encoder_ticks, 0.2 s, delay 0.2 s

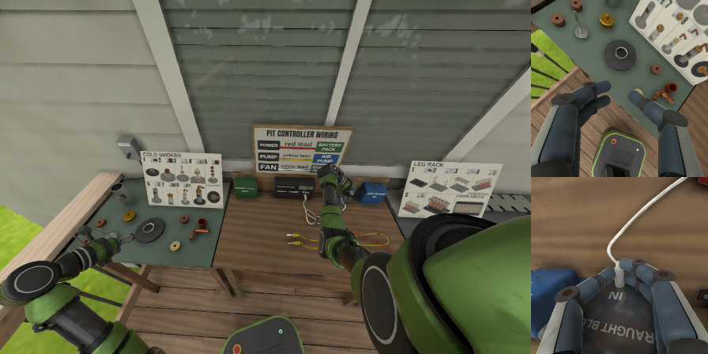R joints 27 29 66 -54 -89 -100, 533 -587 51, -11 -22 -97, 33 91 -25, 5, tips 0 -13 143, 12 8 146, -12 11 146. L joints 36 4 131 57 -105 92, 496 370 231, 57 8 -81, 30 -95 12, 23, tips 0 20 145, 12 -20 147, -12 -20 147. Torso joints 677. Base. Head -17 46. Camera 106 -23 825, 67 -21 -72, -30 -95 0
2353,2383,2805,1434,1033,912,5,0,-13,143,12,8,146,-12,11,146,2462,2094,3543,2702,854,3097,23,0,20,145,12,-20,147,-12,-20,147,677,0,0,2048,1851,2570

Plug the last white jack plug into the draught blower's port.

2353,2372,2827,1436,1031,908,2,0,-14,143,12,14,145,-12,14,145,2463,2093,3544,2703,853,3097,23,0,21,145,12,-20,146,-12,-20,146,677,0,0,2049,1852,2570
